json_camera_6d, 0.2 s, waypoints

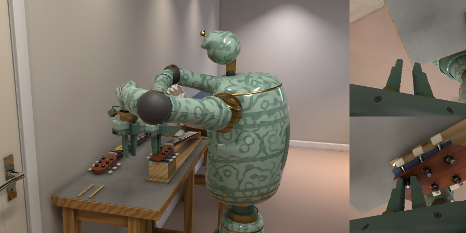R -77 139 1560, -1 97 22, 52 -18 83, 12. L -158 127 1315, -1 98 22, 78 -13 61, 20. Base. Camera 606, 1 -98 -22
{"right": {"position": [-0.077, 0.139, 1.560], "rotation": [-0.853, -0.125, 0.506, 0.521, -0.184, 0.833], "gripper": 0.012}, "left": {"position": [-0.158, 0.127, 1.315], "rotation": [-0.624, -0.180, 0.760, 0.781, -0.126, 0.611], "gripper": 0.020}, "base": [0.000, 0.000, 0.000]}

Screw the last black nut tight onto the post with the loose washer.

{"right": {"position": [-0.077, 0.139, 1.560], "rotation": [-0.654, -0.175, 0.736, 0.756, -0.139, 0.639], "gripper": 0.000}, "left": {"position": [-0.158, 0.127, 1.315], "rotation": [-0.624, -0.180, 0.760, 0.781, -0.126, 0.611], "gripper": 0.020}, "base": [0.000, 0.000, 0.000]}
